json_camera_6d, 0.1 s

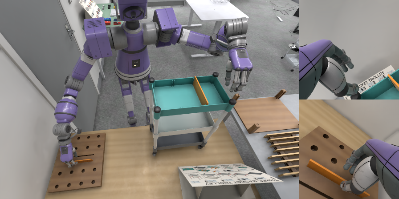R -456 368 897, 0 63 78, 12 77 -63, 25, tips 15 26 124, 24 67 126, 7 66 125, -10 40 66. L 321 -55 577, 1 85 52, -3 -52 85, 36, tips 15 -21 124, 23 -72 126, 6 -72 125, -10 -40 66. Base. Camera 989, 0 -63 -77
{"right": {"position": [-0.456, 0.368, 0.897], "rotation": [0.993, -0.091, 0.072, 0.116, 0.772, -0.626], "gripper": 0.025, "thumb": [0.015, 0.026, 0.124], "index": [0.024, 0.067, 0.126], "middle": [0.007, 0.066, 0.125], "ring": [-0.010, 0.040, 0.066]}, "left": {"position": [0.321, -0.055, 0.577], "rotation": [-1.000, 0.022, -0.018, -0.027, -0.522, 0.852], "gripper": 0.036, "thumb": [0.015, -0.021, 0.124], "index": [0.023, -0.072, 0.126], "middle": [0.006, -0.072, 0.125], "ring": [-0.010, -0.040, 0.066]}, "base": [0.000, 0.000, 0.000]}

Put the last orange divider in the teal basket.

{"right": {"position": [-0.456, 0.370, 0.900], "rotation": [0.993, -0.091, 0.072, 0.116, 0.772, -0.625], "gripper": 0.023, "thumb": [0.015, 0.029, 0.124], "index": [0.024, 0.063, 0.126], "middle": [0.007, 0.064, 0.125], "ring": [-0.010, 0.040, 0.066]}, "left": {"position": [0.321, -0.055, 0.577], "rotation": [-1.000, 0.022, -0.018, -0.027, -0.523, 0.852], "gripper": 0.036, "thumb": [0.015, -0.021, 0.124], "index": [0.023, -0.073, 0.126], "middle": [0.006, -0.073, 0.125], "ring": [-0.010, -0.040, 0.066]}, "base": [0.000, 0.000, 0.000]}
